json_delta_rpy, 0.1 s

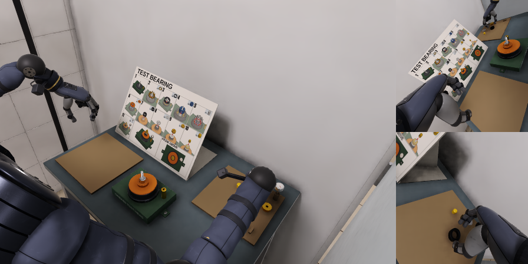R 600 -407 878, 0 0 -100, 97 26 0, 41, tips 15 19 124, 24 75 125, 6 75 125, -10 40 66, -22 39 60. L 485 196 1012, 0 0 -100, -77 63 0, 43, tips 15 -18 124, 24 -76 125, 7 -75 125, -10 -40 66, -21 -39 59. Base. Camera 20 -510 1568, 70 37 -62, 51 -86 6

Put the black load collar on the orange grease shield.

{"right": {"position": {"x": 0.2, "y": -0.2, "z": -6.4}, "grip": 0.43}, "left": {"grip": 0.44}}
